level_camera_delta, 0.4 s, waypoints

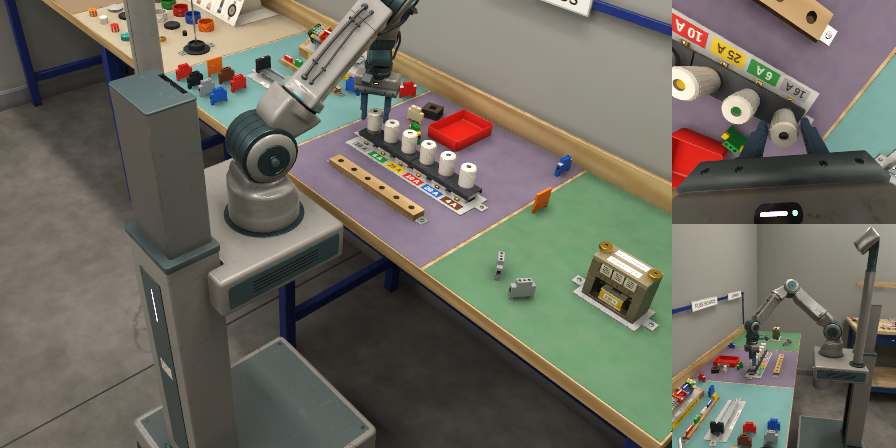R 126 886 1584, 0 100 1, -96 0 27, 47. Base. Camera 968, 2 62 79, 100 -3 0

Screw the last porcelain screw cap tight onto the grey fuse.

R500501500500576500484 B500500500
